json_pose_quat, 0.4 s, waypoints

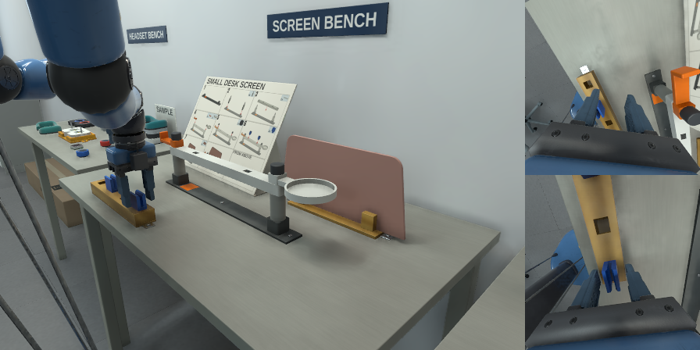R 348 129 58, 0 0 -100, 98 -18 0, 46. L 455 335 149, 0 0 -100, 74 -68 0, 46. Base. Camera -95 -592 387, 74 59 -33, 62 -79 -2
{"right": {"position": [0.348, 0.129, 0.058], "rotation": [0.001, -0.768, -0.640, 0.000], "gripper": 0.046}, "left": {"position": [0.455, 0.335, 0.149], "rotation": [0.000, 0.916, 0.402, 0.000], "gripper": 0.046}, "base": [0.000, 0.000, 0.000]}

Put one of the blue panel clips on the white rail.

{"right": {"position": [0.347, 0.129, 0.058], "rotation": [0.001, -0.768, -0.640, -0.001], "gripper": 0.006}}
